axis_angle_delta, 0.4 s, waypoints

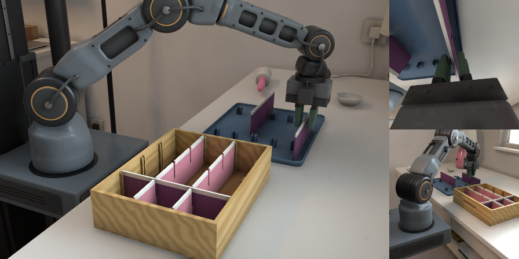R 565 285 69, 0 0 -100, 100 0 0, 20. Base. Camera 716 -677 440, -39 84 -39, 91 42 0

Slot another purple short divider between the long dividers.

gripper: 0.0
base: 0.0 0.0 0.0
